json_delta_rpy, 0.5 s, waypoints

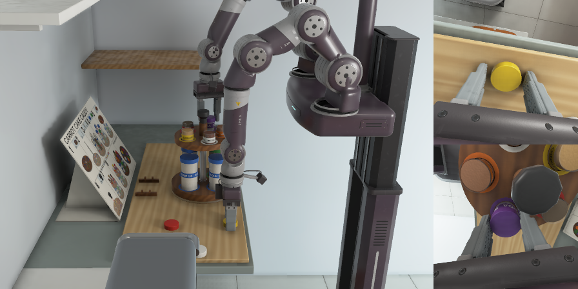R 405 -63 244, 1 0 -100, 96 28 1, 43. L 346 227 25, 1 0 -100, 2 100 0, 56. Base. Camera 436 1548 798, -3 -93 -37, -100 3 1

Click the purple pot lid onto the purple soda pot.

{"right": {"position": {"x": -0.3, "y": -0.8, "z": -7.6}, "rotation": {"roll": 0.1, "pitch": 0.1, "yaw": 0.0}, "grip": 0.35}, "left": {"position": {"x": -0.1, "y": 0.0, "z": -0.2}, "rotation": {"roll": 0.1, "pitch": 0.0, "yaw": 0.0}}, "base": {"forward": -0.1, "left": -0.1, "turn_left": 0.0}}
